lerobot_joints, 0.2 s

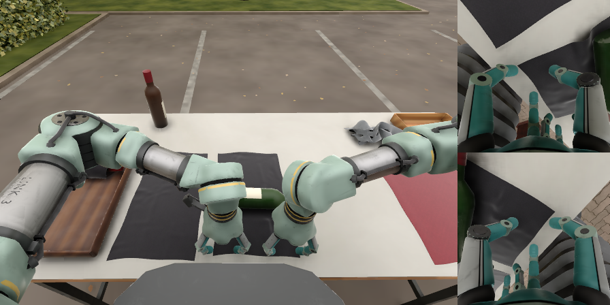R joints 89 36 -110 137 102 -92 -50, 326 -139 861, 0 0 -100, -100 0 0, 59, tips 0 -38 147, 32 19 147, -32 19 147. L joints 83 15 -100 125 -134 101 80, 329 13 859, 0 0 -100, 100 1 0, 59, tips 0 37 146, 33 -19 146, -32 -19 147. Torso joints 359. Base. Head 0 45. Camera 107 -1 1396, 71 0 -71, 0 -100 0
{"right_j1.pos": 89.4, "right_j2.pos": 35.8, "right_j3.pos": -109.6, "right_j4.pos": 136.7, "right_j5.pos": 101.9, "right_j6.pos": -91.6, "right_j7.pos": -49.8, "right_grip.pos": 42, "right_thumb_x.pos": 0.0, "right_thumb_y.pos": -37.7, "right_thumb_z.pos": 146.6, "right_index_x.pos": 32.4, "right_index_y.pos": 18.7, "right_index_z.pos": 146.6, "right_middle_x.pos": -32.4, "right_middle_y.pos": 18.8, "right_middle_z.pos": 146.6, "left_j1.pos": 83.0, "left_j2.pos": 14.7, "left_j3.pos": -100.5, "left_j4.pos": 124.6, "left_j5.pos": -134.0, "left_j6.pos": 101.2, "left_j7.pos": 80.1, "left_grip.pos": 41, "left_thumb_x.pos": 0.0, "left_thumb_y.pos": 37.1, "left_thumb_z.pos": 146.4, "left_index_x.pos": 32.6, "left_index_y.pos": -18.9, "left_index_z.pos": 146.1, "left_middle_x.pos": -32.4, "left_middle_y.pos": -18.8, "left_middle_z.pos": 146.8, "t1.pos": 359.0, "forward.pos": 0.0, "left.pos": 0.0, "turn_left.pos": 0.0, "pan.pos": 0.1, "tilt.pos": 44.9}

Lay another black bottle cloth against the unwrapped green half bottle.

{"right_j1.pos": 87.2, "right_j2.pos": 35.8, "right_j3.pos": -110.2, "right_j4.pos": 135.9, "right_j5.pos": 99.3, "right_j6.pos": -91.4, "right_j7.pos": -50.1, "right_grip.pos": 42, "right_thumb_x.pos": 0.0, "right_thumb_y.pos": -37.3, "right_thumb_z.pos": 147.0, "right_index_x.pos": 33.0, "right_index_y.pos": 18.3, "right_index_z.pos": 146.0, "right_middle_x.pos": -32.5, "right_middle_y.pos": 18.8, "right_middle_z.pos": 145.8, "left_j1.pos": 81.6, "left_j2.pos": 14.6, "left_j3.pos": -101.7, "left_j4.pos": 123.9, "left_j5.pos": -135.6, "left_j6.pos": 100.3, "left_j7.pos": 80.3, "left_grip.pos": 42, "left_thumb_x.pos": 0.0, "left_thumb_y.pos": 37.3, "left_thumb_z.pos": 146.4, "left_index_x.pos": 32.7, "left_index_y.pos": -19.1, "left_index_z.pos": 146.0, "left_middle_x.pos": -32.1, "left_middle_y.pos": -19.2, "left_middle_z.pos": 146.1, "t1.pos": 359.0, "forward.pos": 0.0, "left.pos": -0.1, "turn_left.pos": 0.0, "pan.pos": 0.2, "tilt.pos": 44.9}
